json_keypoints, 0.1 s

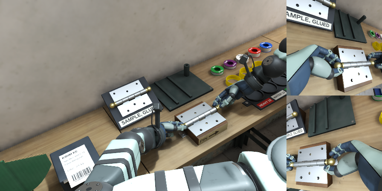R 440 -1 45, -12 92 -36, 72 -17 -67, 27, tips 12 20 104, 20 59 105, 5 61 105, -9 35 50. L 439 155 41, -20 -93 -31, -82 -1 57, 11, tips 12 -26 104, 20 -50 105, 5 -50 105, -8 -36 47. Base. Camera -8 477 646, 69 -32 -65, -50 -86 -10
{"right": {"points": [454.9, -111.7, 88.8, 423.0, 3.1, 61.0, 457.0, -4.9, 29.2], "thumb": [12.0, 20.0, 104.3], "index": [20.4, 58.9, 105.5], "middle": [5.3, 61.0, 104.9], "ring": [-8.7, 34.8, 50.0]}, "left": {"points": [462.5, 266.3, 77.6, 425.7, 154.4, 49.7, 451.4, 154.7, 32.1], "thumb": [12.4, -25.9, 104.4], "index": [20.2, -49.6, 105.5], "middle": [4.8, -49.8, 105.4], "ring": [-8.3, -36.0, 46.9]}, "base": [0.0, 0.0, 0.000]}

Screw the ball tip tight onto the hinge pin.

{"right": {"points": [453.8, -113.1, 91.6, 421.1, 1.1, 61.4, 461.8, -5.5, 33.4], "thumb": [12.1, 18.4, 104.3], "index": [20.4, 60.6, 105.5], "middle": [5.3, 61.1, 105.4], "ring": [-8.7, 33.8, 54.0]}, "left": {"points": [462.4, 265.5, 77.6, 430.2, 153.7, 46.6, 446.6, 153.9, 35.3], "thumb": [14.2, -41.0, 99.5], "index": [18.3, -39.9, 101.9], "middle": [4.5, -44.1, 102.5], "ring": [-8.2, -36.1, 46.8]}, "base": [0.0, 0.1, 0.001]}
